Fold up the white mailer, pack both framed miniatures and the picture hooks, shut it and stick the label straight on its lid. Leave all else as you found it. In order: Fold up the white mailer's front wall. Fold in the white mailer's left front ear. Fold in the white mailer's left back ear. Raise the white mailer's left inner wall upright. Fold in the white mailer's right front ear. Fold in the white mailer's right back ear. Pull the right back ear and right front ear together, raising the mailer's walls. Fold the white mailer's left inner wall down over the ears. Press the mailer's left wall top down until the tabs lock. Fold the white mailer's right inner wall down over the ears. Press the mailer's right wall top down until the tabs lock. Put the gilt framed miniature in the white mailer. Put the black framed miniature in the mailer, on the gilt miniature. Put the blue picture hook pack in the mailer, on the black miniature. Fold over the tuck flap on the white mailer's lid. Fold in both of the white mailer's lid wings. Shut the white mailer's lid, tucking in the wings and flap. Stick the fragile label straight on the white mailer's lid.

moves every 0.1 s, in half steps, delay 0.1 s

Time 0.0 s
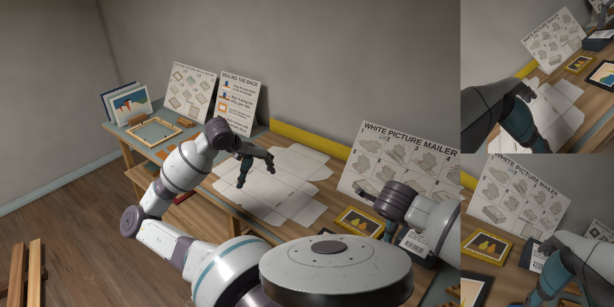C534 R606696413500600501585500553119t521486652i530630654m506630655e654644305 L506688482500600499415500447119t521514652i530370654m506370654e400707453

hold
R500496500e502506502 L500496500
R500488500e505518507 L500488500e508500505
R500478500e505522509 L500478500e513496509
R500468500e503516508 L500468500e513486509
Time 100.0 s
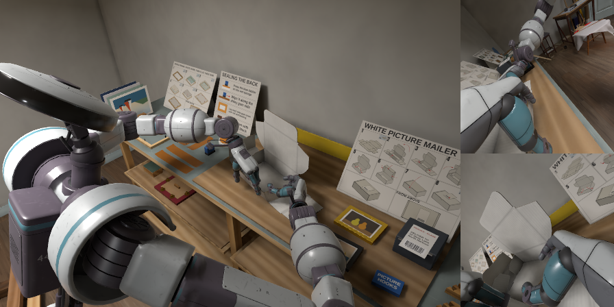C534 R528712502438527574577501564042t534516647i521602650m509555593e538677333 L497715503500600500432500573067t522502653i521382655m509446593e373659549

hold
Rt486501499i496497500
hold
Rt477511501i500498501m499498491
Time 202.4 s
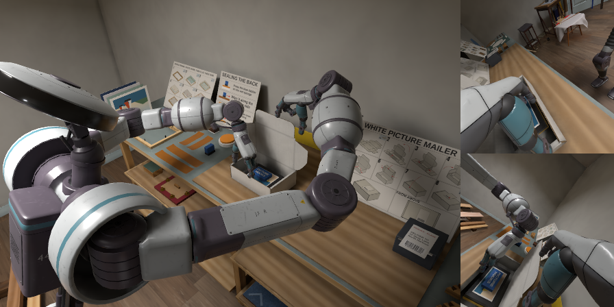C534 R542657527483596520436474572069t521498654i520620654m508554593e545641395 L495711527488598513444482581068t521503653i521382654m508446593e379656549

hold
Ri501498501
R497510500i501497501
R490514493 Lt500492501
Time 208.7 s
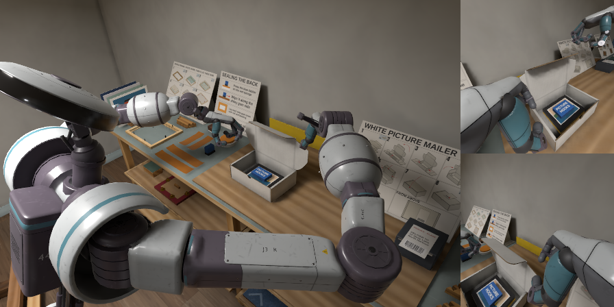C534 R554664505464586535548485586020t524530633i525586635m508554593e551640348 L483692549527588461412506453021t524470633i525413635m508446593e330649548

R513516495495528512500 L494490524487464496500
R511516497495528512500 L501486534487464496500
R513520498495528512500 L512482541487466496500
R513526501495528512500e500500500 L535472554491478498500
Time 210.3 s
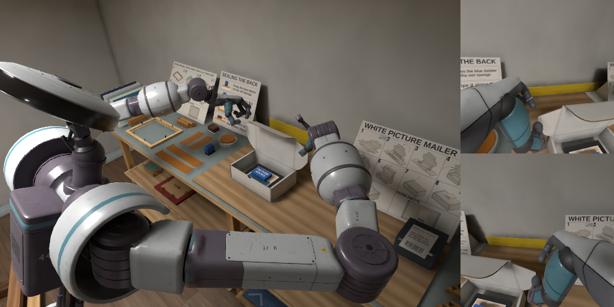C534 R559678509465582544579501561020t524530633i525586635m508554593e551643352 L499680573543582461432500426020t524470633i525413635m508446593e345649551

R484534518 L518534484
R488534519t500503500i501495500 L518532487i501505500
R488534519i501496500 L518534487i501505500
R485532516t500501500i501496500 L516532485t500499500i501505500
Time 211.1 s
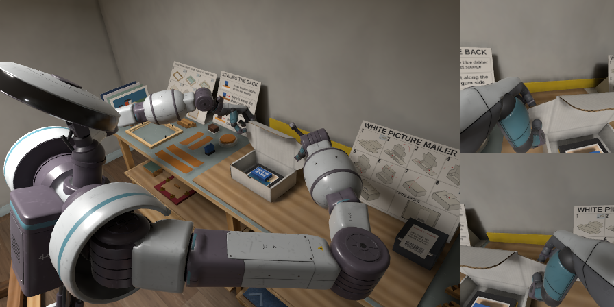C534 R555688514465582545579501561007t524537633i527575635m508554592e550649357 L504690568543582461432500426007t524463633i527426635m508446592e349653550

Rt500504500i501495500 Lt500496500i501505500
Rt500504500i501494500 Lt500496500i500499500
Rt500504500i500495500 Lt500496500i500499500
R497500500500504500500t500504500i500495500 L501500496500498500500t500496500
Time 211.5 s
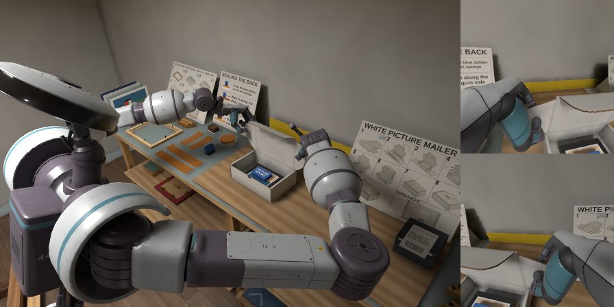C534 R555688514465582545579501561000t524542633i528569636m508554592e550649357 L504690568543582461433500426001t524458633i527428636m508446592e349654550

R491502495501516501500t500504500e500500494 L495500490500484500500t500496500
R484502491501528501500t500504500i500499500 L489500485500470500500t500496500
R478500488501536501500t500500499i500499499 L486500479499464499500t500496500
R475500488503540500500t501503498i501496498m500500499 L488500478499462499500t500496500e489508498
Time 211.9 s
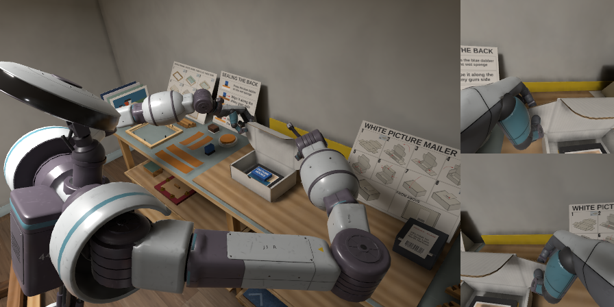C534 R554688513470582550587501550000t524546634i528566636m508554593e550650355 L503690567548581467444500417000t524453633i527428636m508446593e346654550

R476500494501540499500t501507496i502492495m500500496 L491500478500460497500t500496500e497510497
R476502497500538500500t501510495i502490494 L495500476500460497500t500500499i500502499
R473498500500538500500m500500496 L496498475500462497500t501498497i501505497m500500497
R470500500501538499500t502510496m500500496 L499500472501462499500t501495496i501509496m500500496
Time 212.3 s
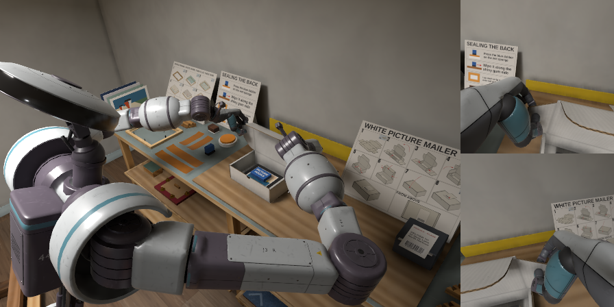C534 R550688511485580558597501523000t524546633i528565635m508555589e549655359 L500690564557580481469500405000t524450633i527427636m508445593e345657549

R470498503501538499500m500500496e494514551 L502500469501462499500t501493496i502510495m500500496
R471500505501538499500m500500496e493512561 L504500469501462499500m500500496
R472500510501540499500t502508496m500500496e490514567 L507498471501462499500i502509496m500500496
R473502508500536500500e487516567 L507500474500464500500m500500496
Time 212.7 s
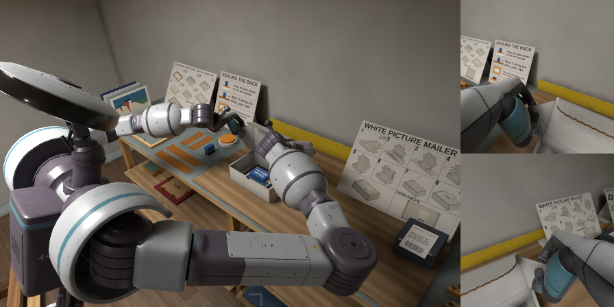C534 R546688511502579561600501496000t524547633i528566635m509555584e547658369 L500690559561579498496500400000t525448631i528429635m509445587e353663548

R482500508500524500500m500500496 L505498483500476500500m500500496
Lm500500496
Lm500500496
hold
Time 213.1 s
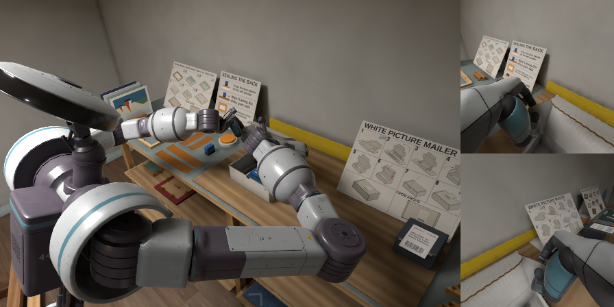C534 R544688511511579561598501481000t524547633i528566635m509555580e546659375 L500690557562579506510500401000t525448631i528429635m509445581e358665548

Rt501506497i502492496m500500499 Lt500495498i501507497m500499498
R489500506t500502499i500497499m500501500 L507498493500502500500t500498499i500503499m500500501
R482500511500500500500t500499500i499500500m500500501 L508498488500504500500t500501500i500499500
R481500509i499500500m500500501 L507498487500506500500
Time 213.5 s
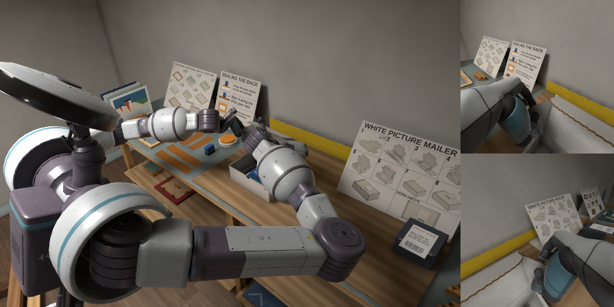C534 R543688512511579561598501481000t524547633i528567636m509556579e546660376 L501690557562579506510500400000t525449632i527428635m509445580e358665548

R486500506500496500500t500499500i500500499 L504500487t500501500m500500501
R487502505i500500499 L502500486501506499500t500501499i500500499
R486502503503494500500t500497499i500501499 L502500486501506496500t500503500i500499499
R482500502504492498500t500493500i500506499m500499504 L501498484500508494500t500510501i500495499m500501504
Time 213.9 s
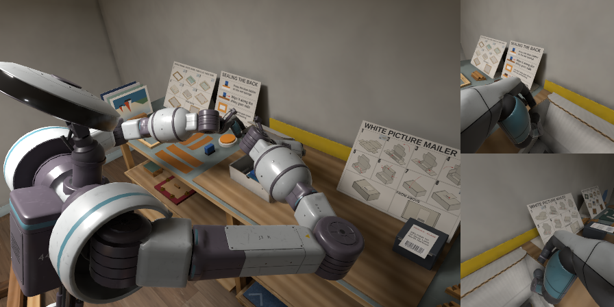C534 R540688513510579561598501483000t525545633i527570636m509556580e545660376 L501690554562578504506500400000t525451632i527425636m509445581e357665547

R480498501504490498500t499488501i499511498m500499507 L499496480498510496500t499515502i499491499m500501507e486494501
R478498504503490500500t500488502i499513498m500499509 L502496477500510497500t499515503i498488499m500500507e490492502
R479498505501490501500t500489501i499514498m500500507 L505498477501510499500t499511502i497489499m500500506
R479500508500490500500t500495500i499510498m500500505 L506500479500510500500t500506500i499493498m500500505
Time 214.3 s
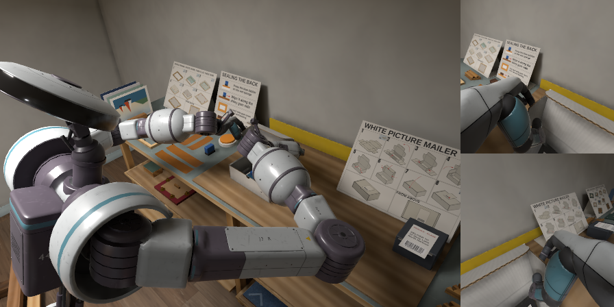C534 R536687513507577564599501489018t524532634i525586635m509554588e545661375 L502689550564576500500500400018t524466634i525411635m509446589e355664547

R483500509500490500500t500499499e503494500 L506500481500510500500i499498499
R486500509500490500500t500501499i499501500m500500503e503492497 L508500486500510500500t500501499i500502499
R492500506500490500500i500498500e503494494 L507500490500510500500i500505500
R496500504500490500500i500495501m500500501 L504500496500510500500i500506500
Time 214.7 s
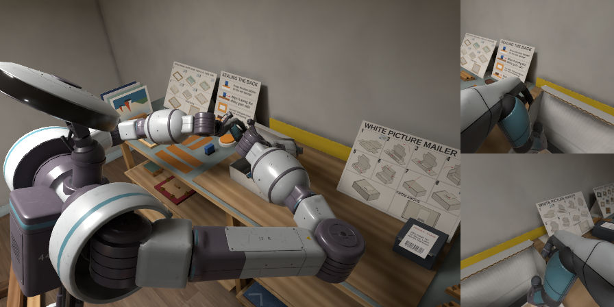C534 R533687515502577564600500496025t524529633i524595634m509554593e546660374 L503689547564576496494500400025t524470633i524405634m508446593e355664548

R499502501500490500500i501494501 L499502499500510500500i500507500
R504500493500482500500i501494501 L490500505500518500500i500506500
R509500481500472500500i501494501 L483500509500528500500i500506500
R516500474501466501500i500495500 L477500517500534500500i500505500
